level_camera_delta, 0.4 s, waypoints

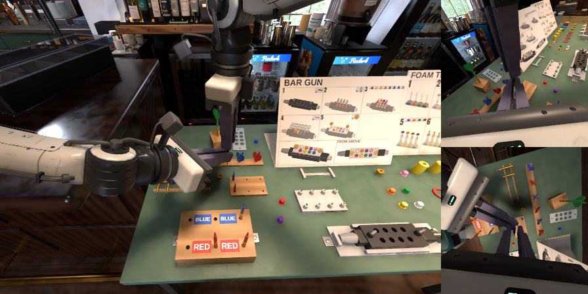R 18 286 320, 0 100 0, 34 0 94, 16. L 12 330 314, 65 50 58, 67 0 -75, 7. Base. Camera 1350, 0 69 72, 100 0 0

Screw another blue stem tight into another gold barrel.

R500499500500451500500 L500500500500500500493 B500500500
